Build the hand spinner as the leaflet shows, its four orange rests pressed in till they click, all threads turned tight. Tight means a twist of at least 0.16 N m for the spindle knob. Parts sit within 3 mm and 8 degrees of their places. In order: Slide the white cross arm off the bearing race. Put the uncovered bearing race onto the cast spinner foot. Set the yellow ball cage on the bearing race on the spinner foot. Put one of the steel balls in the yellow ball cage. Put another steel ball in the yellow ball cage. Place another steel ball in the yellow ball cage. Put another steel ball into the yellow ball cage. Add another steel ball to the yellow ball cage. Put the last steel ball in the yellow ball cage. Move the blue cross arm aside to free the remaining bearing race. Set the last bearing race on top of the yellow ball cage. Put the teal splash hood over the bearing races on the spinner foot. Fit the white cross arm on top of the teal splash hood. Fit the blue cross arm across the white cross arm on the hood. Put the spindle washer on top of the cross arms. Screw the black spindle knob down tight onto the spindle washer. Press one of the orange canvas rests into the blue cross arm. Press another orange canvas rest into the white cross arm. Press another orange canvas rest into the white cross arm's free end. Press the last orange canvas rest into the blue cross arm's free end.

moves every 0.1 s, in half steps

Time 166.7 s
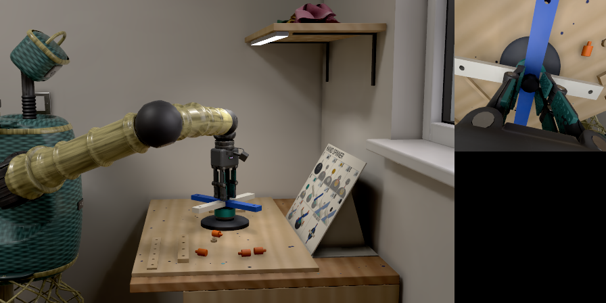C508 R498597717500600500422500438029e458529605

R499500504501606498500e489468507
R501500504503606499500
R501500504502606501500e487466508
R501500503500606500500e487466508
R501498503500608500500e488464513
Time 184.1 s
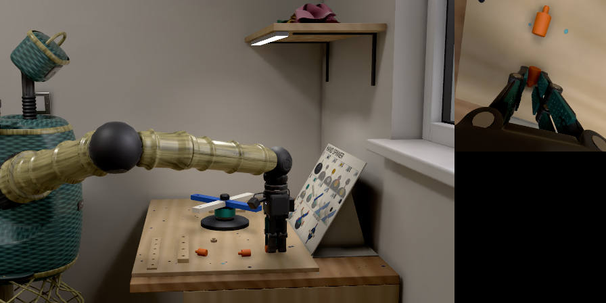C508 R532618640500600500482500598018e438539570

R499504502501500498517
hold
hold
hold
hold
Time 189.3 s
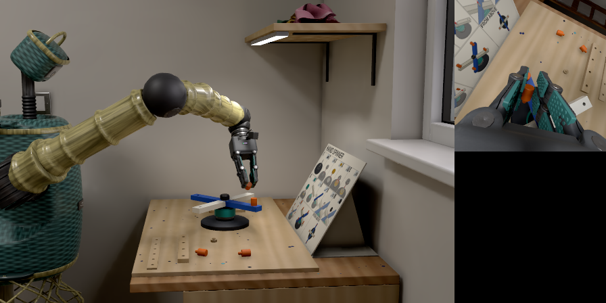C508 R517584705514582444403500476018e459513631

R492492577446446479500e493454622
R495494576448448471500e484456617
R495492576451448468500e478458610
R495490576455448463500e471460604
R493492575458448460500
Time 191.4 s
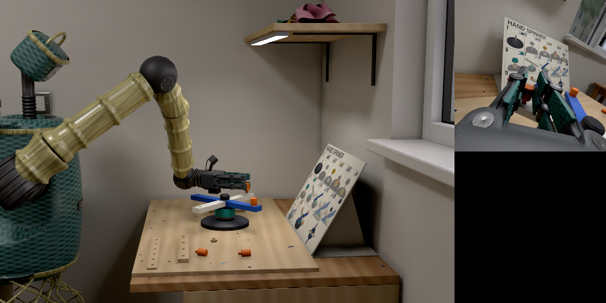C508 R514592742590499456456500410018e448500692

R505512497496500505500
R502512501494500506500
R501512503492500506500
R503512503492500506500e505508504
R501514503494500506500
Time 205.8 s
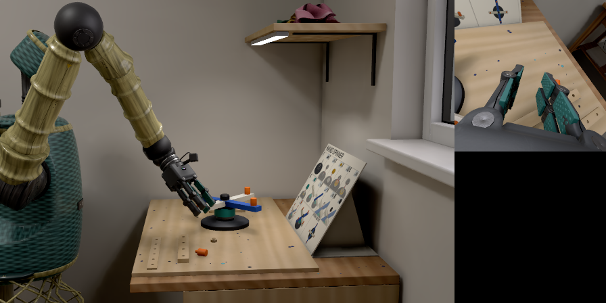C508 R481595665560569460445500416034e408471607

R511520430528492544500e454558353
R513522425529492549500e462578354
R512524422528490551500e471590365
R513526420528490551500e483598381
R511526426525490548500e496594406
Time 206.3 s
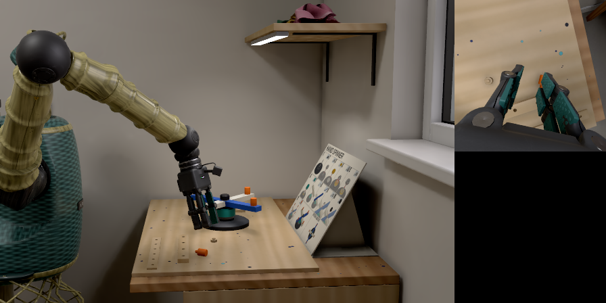C508 R484601643521597489452500412034e399492570

R508530440519492540500e507576437
R506530460512494527500
R503528482504496514500
R499522496
hold
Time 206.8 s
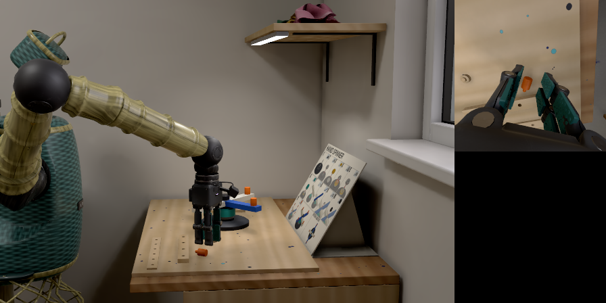C508 R486609633500600500457500410034e402504561

hold
hold
R501500503
R501504503
R499514502
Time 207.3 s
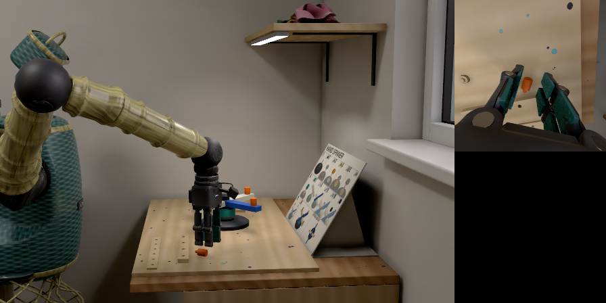C508 R486610633500600500457500410034e402504562

R499526502
R501534503
R501534503
R500526500
R498514499
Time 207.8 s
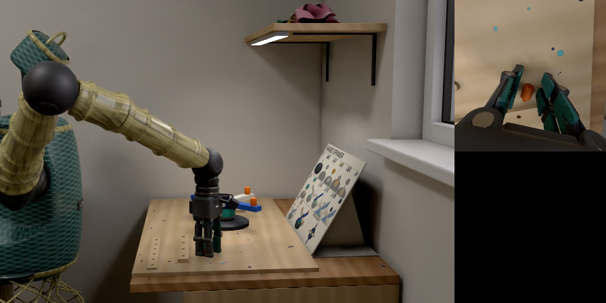C508 R486618634500600499457500410034e406506563

hold
hold
R501500503502500501477
hold
R500500500
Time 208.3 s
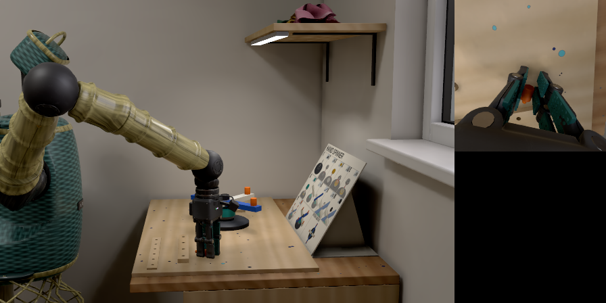C508 R486618634500600500457500410019e406506562

hold
hold
hold
R500478500e492498498
R499454502e482490497
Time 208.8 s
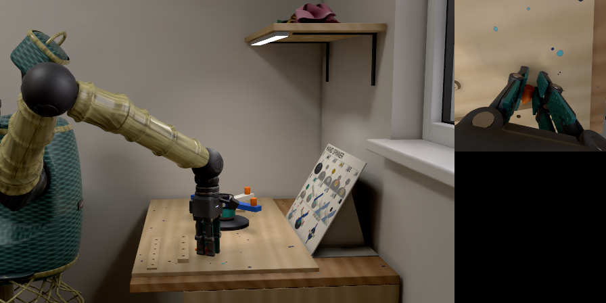C508 R486615634500600501457501410018e405506562

R496430511498500499500e478478504
R495416528497498497500e477468512
R492418552497492495500
R487434574497488495500
R486454592496486492500
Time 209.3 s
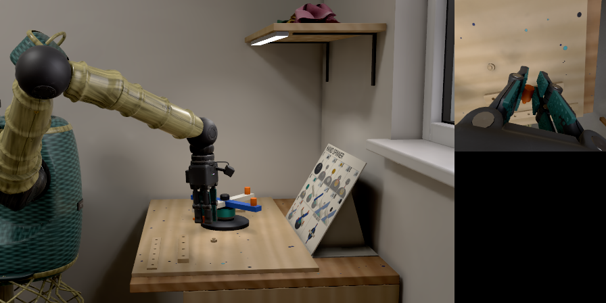C508 R484596646504600498462500407018e401497567

R484470604497486491500e525452560
R483476608497486489500e527456561
R483478606496484486500e523456566
R483480606495484482500e517452572
R485478608495484475500e510444581
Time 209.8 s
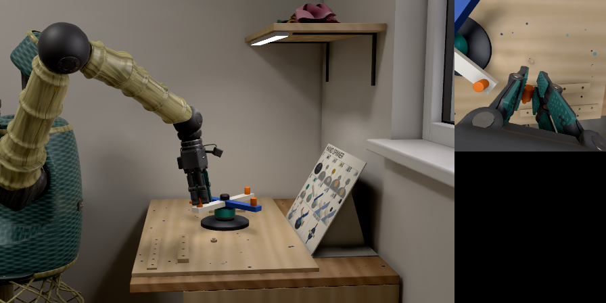C508 R480590674519598495476499403018e407484585

R485476608494484467500e498434592
R485478607494484458500e485426607
R487478603493484450500e471420625
R488476599493486441500e462420639
R488478593495486437500e471438640
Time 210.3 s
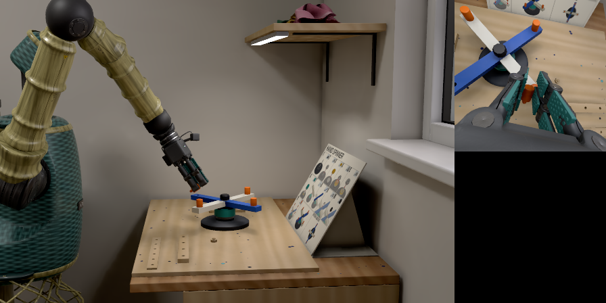C508 R476584702560580493489499401018e403464617

R488480586495486437500e509472610
R489480581497486436500e532492604
R491480581500486435500e531496629
R489478587500486435500e527500655
R488480586501488435500e547520651
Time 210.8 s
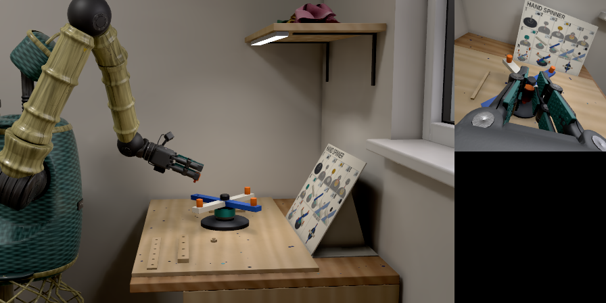C508 R474579721592539499499499400018e407460651

R491494577502488440500e583552631
R492512565504490449500e588566626
R494538546503492463500e570566623
R494556527503496478500e554564607
R497554510501498490500e539550569
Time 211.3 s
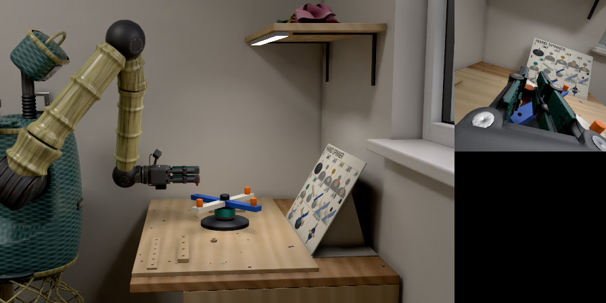C508 R471585736600501507507500400018e426474684

R500538500e524532537
R501518498e512514514
Re503504503
hold
hold
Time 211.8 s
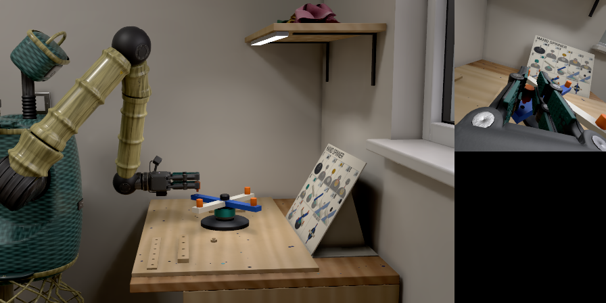C508 R472590737600500507507500400018e429479689

R501502498501500498500
R499508497
R501512498
R500510500
R501510503
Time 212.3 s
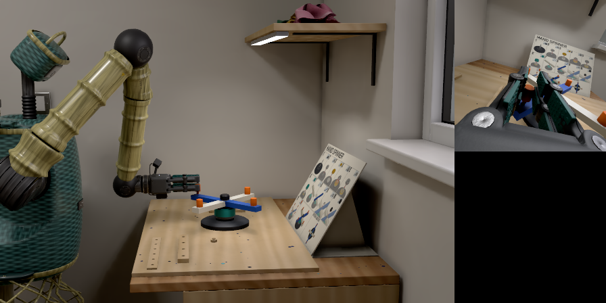C508 R472592736600499507507500400018e430480691

R503510505499500497500e509514511
R501510504495500494500e517520514
R499512504494500494500e523526514
R497514501494500492500e526530512
R497516503494500492500e525532514
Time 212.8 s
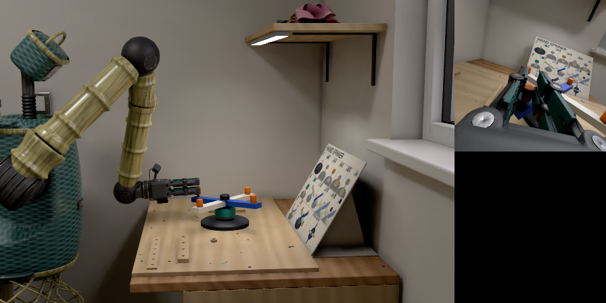C508 R472595737600494507507496400018e435486694

R497516501494500494500e517526518
R497514501495500496500e509518519
R500518500
R500520500500500500500
R500520500e518522502
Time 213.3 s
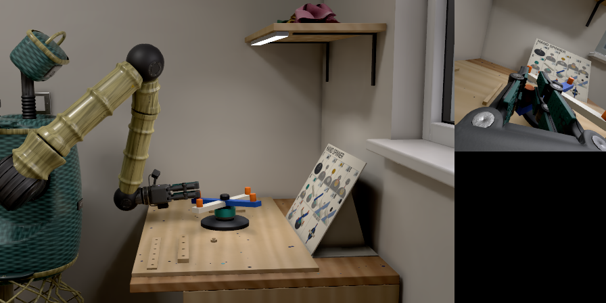C508 R471599737599490507507492401018e438491698

R499520502499500502500e526526491
R498518499e519520491
Re511512497
hold
R499514502
hold
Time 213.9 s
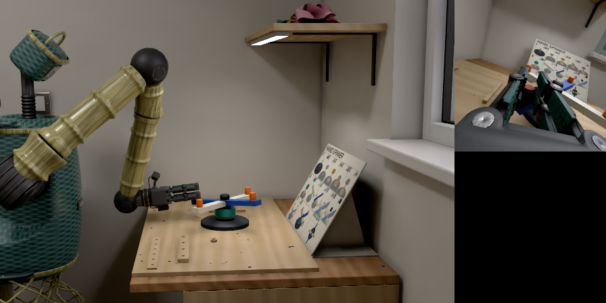C508 R471599737599489507506492401018e441494698

hold
R498504499502500507500
R498494499503500509500
R500488500505500510500
R501484498507500511500
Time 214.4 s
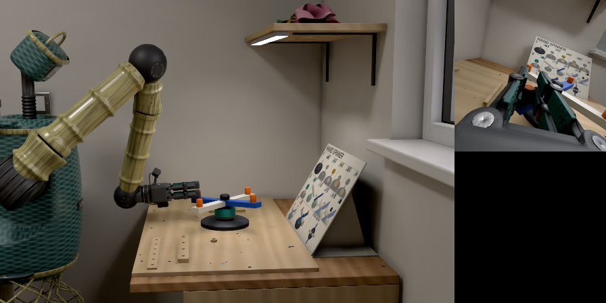C508 R472598737600493507506494400018e440491694

R501484498509498511500
R501486498508498509516e502484454
R501492498505500506500e503494471
hold
hold
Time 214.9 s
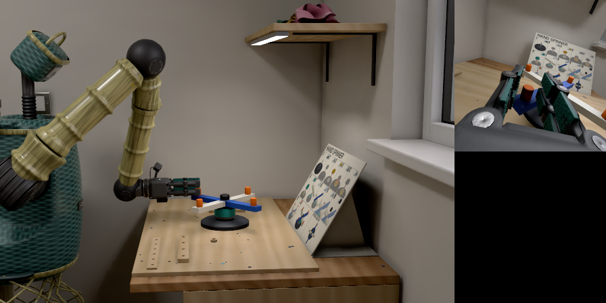C508 R472595737600499507507500400034e440488685

hold
hold
hold
R499482502
R497462501499500502500
R490440499498500512500e463444430
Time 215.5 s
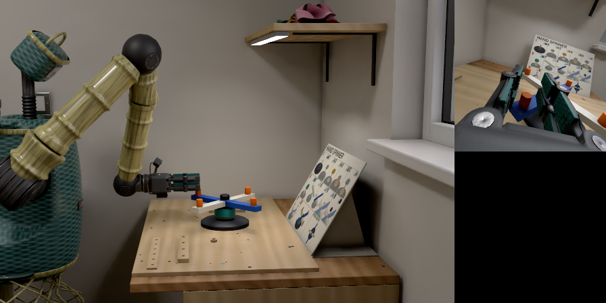C508 R471590737600501507507500400034e437485683

R480426496499500525514e451430390
R466430494498500541500e441430360
R453442496496500551527e441444347
R451450497495500555500e446462351
R453452498495500555510e454476366
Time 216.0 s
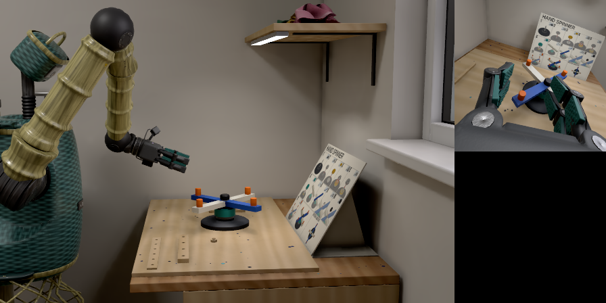C508 R461573736591541505506500400069e423469648

R459458498497498549500
R466468500498498539500
R479480500499500529500
R487490500498500518500
R494496500
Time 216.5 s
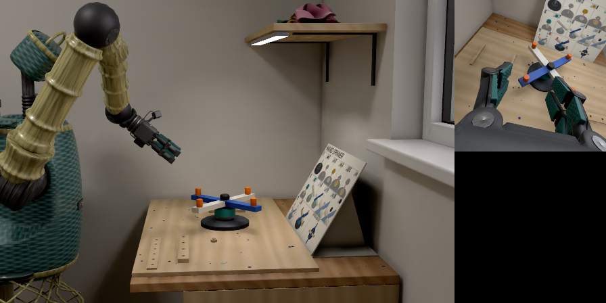C508 R454567736576564506507500400070e417468630

hold
R500500500
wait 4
R502502501
hold
hold
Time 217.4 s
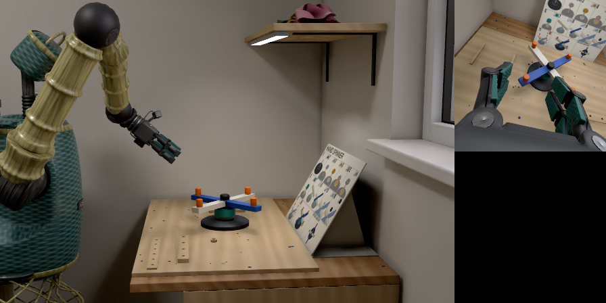C508 R454567735576564505507500400070e417468630

hold
hold
hold
hold
hold
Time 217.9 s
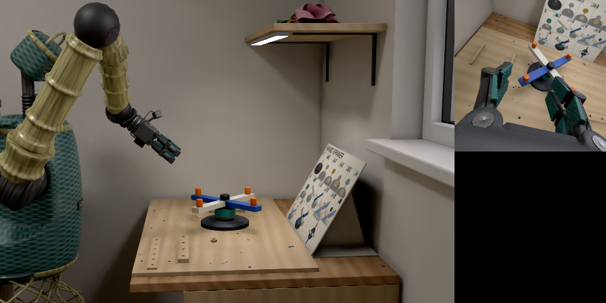C508 R454567735576564505507500400070e417468630

hold
hold
hold
hold
hold
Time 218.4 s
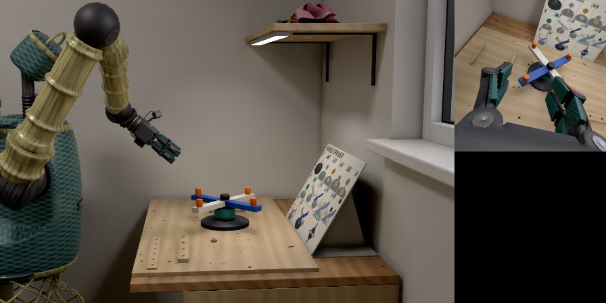C508 R454567735576564505507500400070e417468630

done
